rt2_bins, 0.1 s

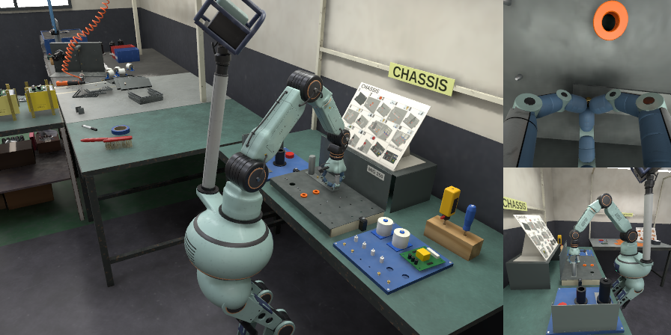R 452 104 42, 0 0 -100, 37 93 0, 4, tips 0 -9 133, 10 6 130, -8 4 133. Base. Camera -599 -1188 961, 40 80 -45, 90 -44 0

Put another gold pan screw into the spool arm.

0 128 128 128 128 128 128 251 128 126 128 129 128 128 126 129 130 128 128 128
